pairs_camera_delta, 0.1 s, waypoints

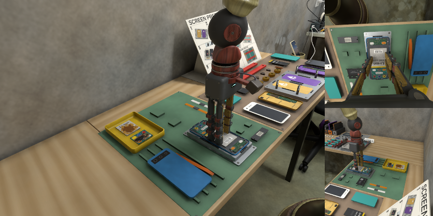R 165 64 618, 9 85 52, -74 41 -53, 41. Camera 437, -9 -85 -52

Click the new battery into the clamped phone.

position x=-1 y=-4 z=-1 rotation rx=-0.1 ry=-0.2 rz=+0.2 grip=-1
